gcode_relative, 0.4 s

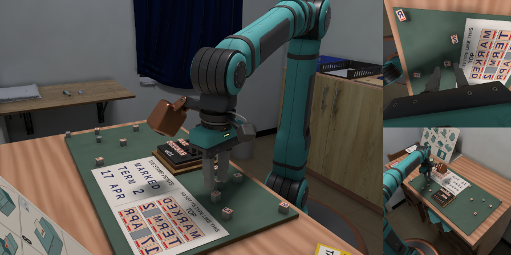R 579 36 61, 0 0 -100, 99 -13 0, 31. Camera 1077 360 404, -74 -57 -36, -61 79 0

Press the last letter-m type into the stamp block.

G91 G1 X0.5 Y0.0 Z-1.3
